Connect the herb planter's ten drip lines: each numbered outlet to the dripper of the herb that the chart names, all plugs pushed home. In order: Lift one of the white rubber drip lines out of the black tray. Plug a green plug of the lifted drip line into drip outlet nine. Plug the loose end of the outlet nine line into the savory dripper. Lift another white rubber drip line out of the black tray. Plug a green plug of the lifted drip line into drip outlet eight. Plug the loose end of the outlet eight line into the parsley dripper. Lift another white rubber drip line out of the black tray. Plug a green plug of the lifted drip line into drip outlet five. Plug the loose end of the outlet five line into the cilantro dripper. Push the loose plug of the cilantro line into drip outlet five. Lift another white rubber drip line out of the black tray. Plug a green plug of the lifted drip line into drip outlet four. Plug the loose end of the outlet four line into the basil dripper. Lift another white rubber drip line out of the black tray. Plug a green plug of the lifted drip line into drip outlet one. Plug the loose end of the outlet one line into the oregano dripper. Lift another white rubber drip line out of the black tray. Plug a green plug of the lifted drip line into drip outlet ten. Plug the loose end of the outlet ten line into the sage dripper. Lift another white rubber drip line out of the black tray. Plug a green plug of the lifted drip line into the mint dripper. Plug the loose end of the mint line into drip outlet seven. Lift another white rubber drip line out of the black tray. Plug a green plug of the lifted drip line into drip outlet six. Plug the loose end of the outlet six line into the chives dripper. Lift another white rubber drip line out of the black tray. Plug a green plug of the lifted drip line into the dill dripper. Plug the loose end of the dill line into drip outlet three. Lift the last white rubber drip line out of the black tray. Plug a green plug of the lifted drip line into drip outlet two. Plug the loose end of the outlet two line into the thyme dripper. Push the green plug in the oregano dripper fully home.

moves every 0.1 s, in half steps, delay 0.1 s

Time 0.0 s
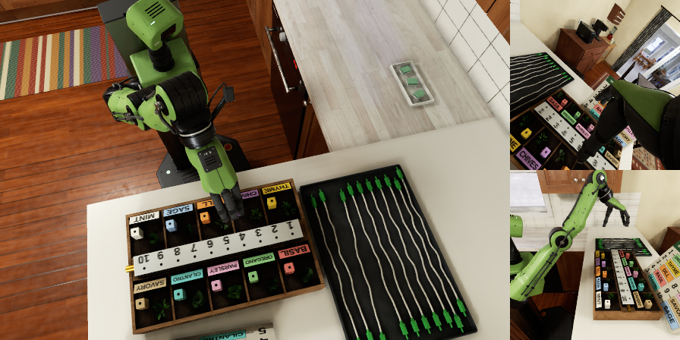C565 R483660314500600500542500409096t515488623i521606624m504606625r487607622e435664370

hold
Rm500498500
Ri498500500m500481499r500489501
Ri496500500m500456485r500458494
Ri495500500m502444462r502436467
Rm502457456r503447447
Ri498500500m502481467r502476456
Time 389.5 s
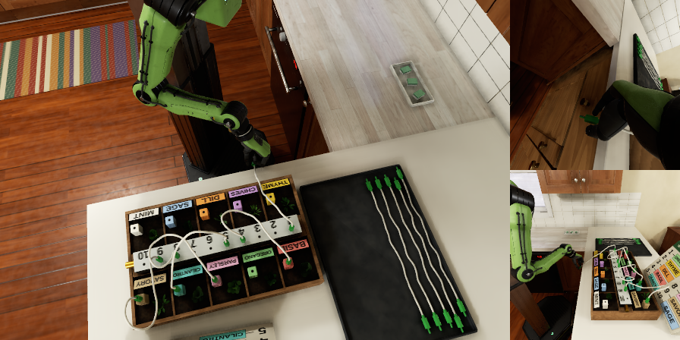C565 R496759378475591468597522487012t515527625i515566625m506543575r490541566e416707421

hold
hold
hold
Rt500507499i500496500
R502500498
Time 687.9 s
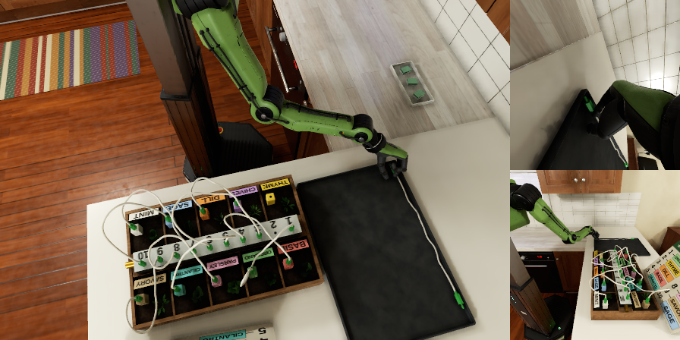C565 R608748361515582444598496520006t515531624i516561625m506544574r490540566e507699397

R504496502
Ri500501500
hold
R498500500
hold
hold
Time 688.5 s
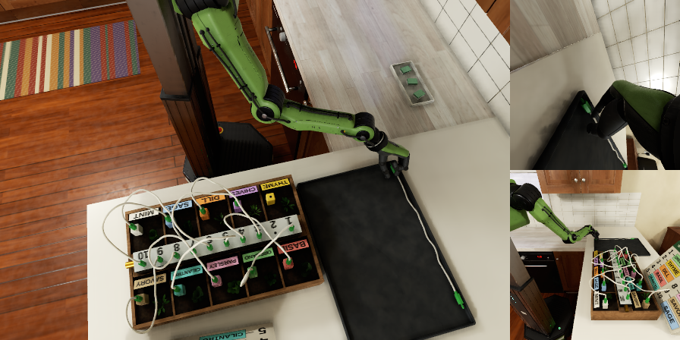C565 R609747361515581444598496520006t515531624i516561625m506544574r490540566e508699397

hold
R504498502504502502500
R508498504508506502500
R516500506510508502500
R518502508510508504500
R516504506
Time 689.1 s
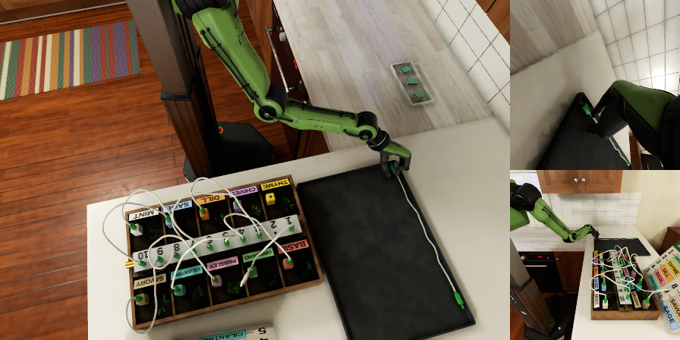C565 R611747362511585448599497516006t515531624i516561625m506544574r490540566e512697398

R510510504
R504516502502500500500
R502516502i499502501
R500516502i499504501
Ri499505501
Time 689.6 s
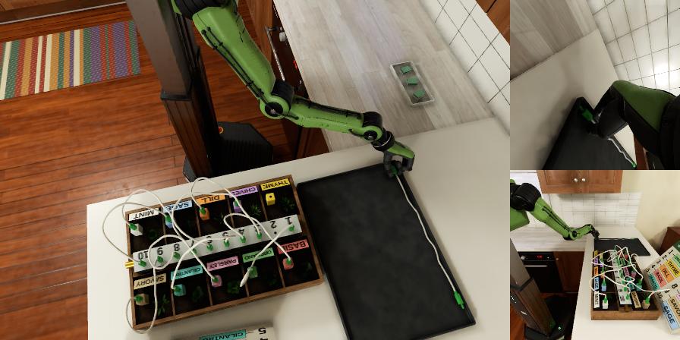C565 R612749362510586450599497514004t515531624i516558624m506544574r490540566e515695398

R502508502i499506501
Rt501501500i499507502
Ri499508502
Ri499509502
hold
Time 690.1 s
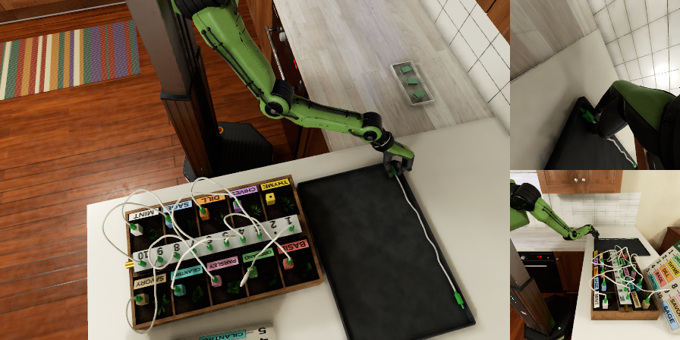C565 R612749363510586450599497514004t515532624i516559625m506544574r490540566e514696398

Ri499509502
hold
Rt501499501
hold
R500508500t501498501i499508501
R496506498
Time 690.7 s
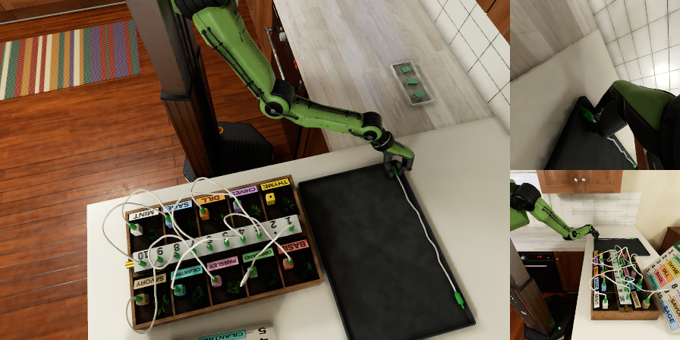C565 R612749363510586450599497514004t515534624i515562626m506544574r490540566e514696398

R492504496498500500500
R492502498t502497500
Rt502497500i499504501
Rt502497500
Ri500501500
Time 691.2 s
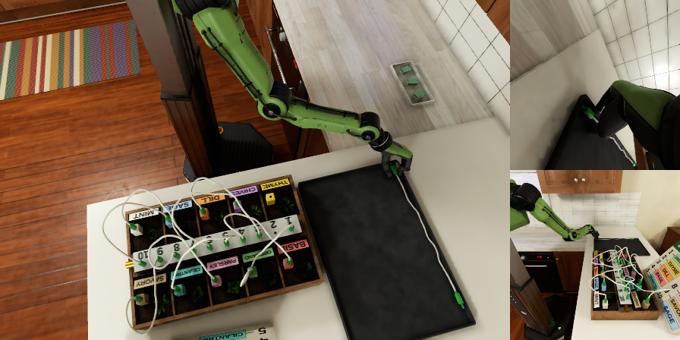C565 R611749363510586449599497515008t515532624i515567627m506544574r490540566e513697398

Ri500499500
Rt501498501i500498500
Rt501502501i501493500
R502504498t500503500i501490499
Rt500505500i501490499
Rt500506500i501491499
Ri501493500
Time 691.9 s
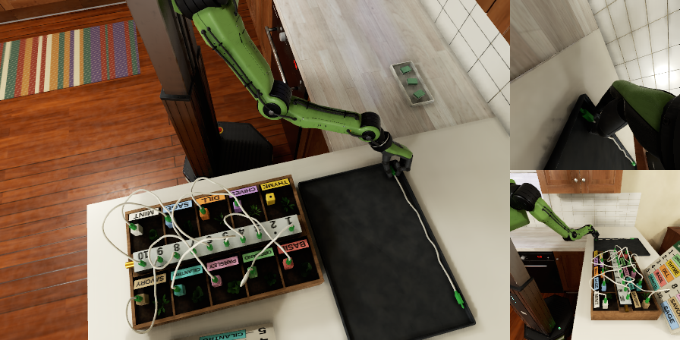C565 R611749362510586449599497515001t514534625i516557626m506544574r490540566e513696398

Rt501502499i501496499
Rt502509497i502490497m500500499r500500499
Rt502514496i502485495m500500497r500500497
Rt502515496i502486495
R498502502m500500497r500500497
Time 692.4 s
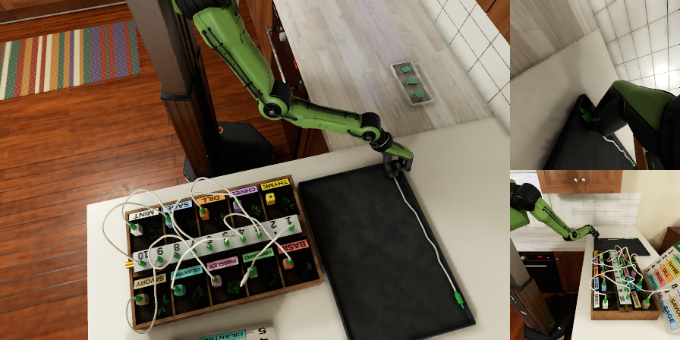C565 R612749362510586449599497515000t514536625i516552626m506544572r490540564e513696398

R498494500m500500497r500500497
R498484496m500500497
R500472496t502512496i502488496m500500497r500500497
R498464496498502500500t502509497i502491497m500500497r500501497
R494460498t501508498i501492498m500500497
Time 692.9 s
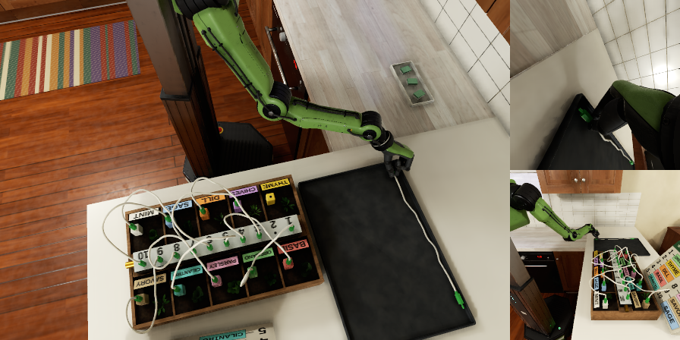C565 R611746362510585449599497514000t514537625i516553626m506544568r490540560e512697397

R490458498498502500500r500501499
R488460496498502500500t501509498m500501500
R490464496m500500501r500500501
R494480498
hold
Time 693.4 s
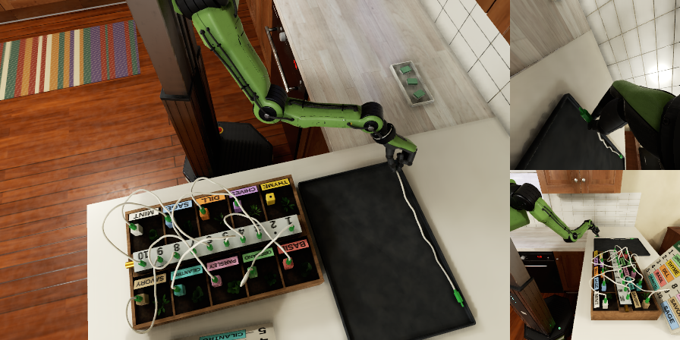C565 R609736361509585447599497512000t514537625i516554626m506544566r490541559e509698396

hold
R500498500500500500500
R500498500
hold
hold
hold
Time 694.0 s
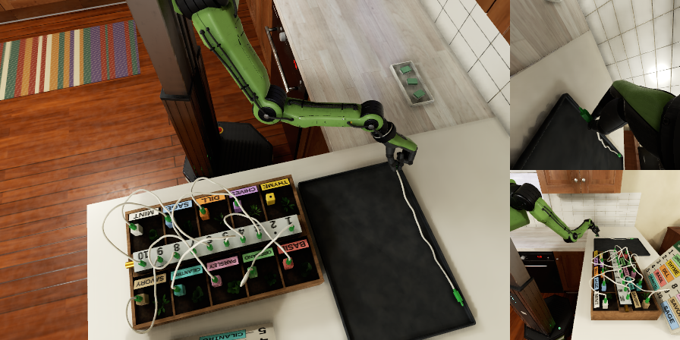C565 R609735361509585447599497512000t514537625i516554626m506544567r490541559e509698395

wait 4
R482504510498496500500
R461508523494492500500
R441510531494490500500
R435508533492488500500
R433508536492488500500t502509497i502491497
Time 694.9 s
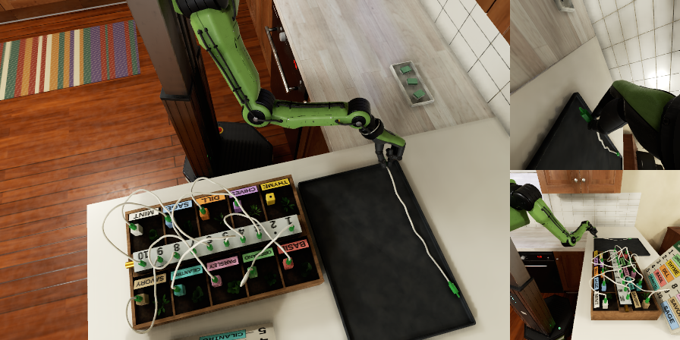C565 R598737367513582444598498520000t514537625i516554626m506544567r490541559e497704396

R433508536494488500500t502510497i502489497m500500499
R433510536494488500500t502511496i502488496m500501498r500501499
R433510536494486500500t502512496i502487495r500501498
R433510536494488498500t502514495i502487495m500501498
R433510536496488500500m500500498r500501498
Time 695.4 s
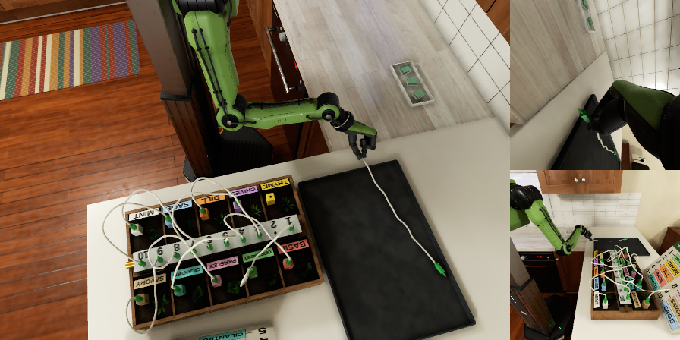C565 R581739376520579442595499531000t514537625i517553626m506545565r490542557e477709398

R433512536498490500500t502513497i502488496
R435514535500492500500t501511497i501489496
R435516535504494500500t501508498i501492497m500500501
R435516535504494502500m500500502r500499502
R435520535504494502500t501511498i501492498m500500503
